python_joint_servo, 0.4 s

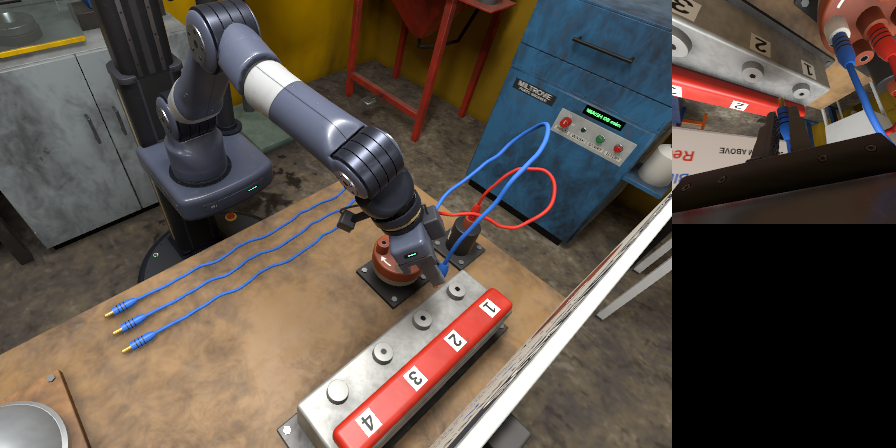R joints 1 48 42 23 62 -54, 753 70 181, 47 34 -81, -71 69 -12, 14. Torso joints 391. Base. Camera 886 -295 661, -47 48 -74, 66 75 7
arm.servo_j([0.013, 0.837, 0.732, 0.407, 1.085, -0.949])
arm.gripper.move(0.014)
torso.move(0.391)
base.move(0.000, 0.000, 0.000)

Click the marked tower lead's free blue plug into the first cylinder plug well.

arm.servo_j([-0.016, 0.984, 0.545, 0.525, 1.196, -0.912])
arm.gripper.move(0.000)
